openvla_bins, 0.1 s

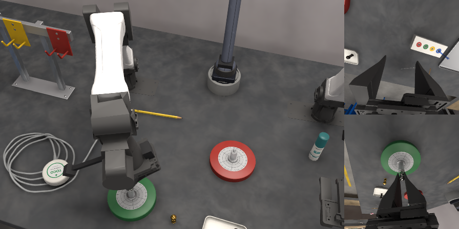R -104 163 842, 25 56 79, -29 -73 61, 13. L 358 182 771, -1 61 79, 98 18 -13, 75. Camera 827, -2 -63 -77

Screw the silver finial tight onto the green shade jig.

128 128 128 129 148 153 36 128 128 128 128 128 128 255
